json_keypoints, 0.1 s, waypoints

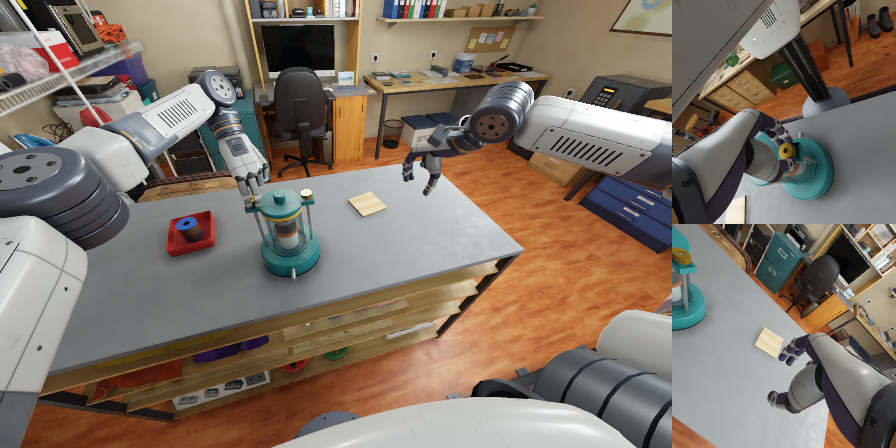R 525 -339 243, 0 0 -100, 99 17 0, 51, tips 15 14 125, 24 79 125, 6 80 125, -10 40 66, -21 40 59. L 589 69 231, 0 0 -100, 93 36 0, 19, tips 15 -31 124, 24 -63 125, 6 -65 126, -10 -43 56, -22 -42 51. Base. Camera 128 -21 568, 68 -18 -71, -26 -97 0
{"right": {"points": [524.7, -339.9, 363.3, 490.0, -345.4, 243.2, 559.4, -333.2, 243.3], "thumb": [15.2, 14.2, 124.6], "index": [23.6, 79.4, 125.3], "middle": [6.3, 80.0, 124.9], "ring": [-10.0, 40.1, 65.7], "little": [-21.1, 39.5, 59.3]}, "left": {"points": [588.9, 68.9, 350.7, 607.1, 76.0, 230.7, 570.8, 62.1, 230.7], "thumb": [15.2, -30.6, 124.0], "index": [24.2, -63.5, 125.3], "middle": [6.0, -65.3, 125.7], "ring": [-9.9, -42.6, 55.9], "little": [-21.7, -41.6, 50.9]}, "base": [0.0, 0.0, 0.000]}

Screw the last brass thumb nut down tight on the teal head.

{"right": {"points": [524.8, -340.1, 362.8, 490.1, -345.6, 242.8, 559.3, -333.5, 242.8], "thumb": [15.0, 14.0, 124.1], "index": [23.6, 79.3, 125.2], "middle": [5.2, 81.4, 124.6], "little": [-21.7, 39.6, 59.6]}, "left": {"points": [589.7, 68.0, 353.1, 610.5, 81.8, 233.1, 568.3, 54.4, 233.2], "thumb": [15.4, -22.7, 124.0], "index": [24.4, -70.8, 125.3], "middle": [6.0, -71.6, 125.9], "ring": [-9.9, -40.6, 57.9], "little": [-21.6, -40.6, 52.9]}}
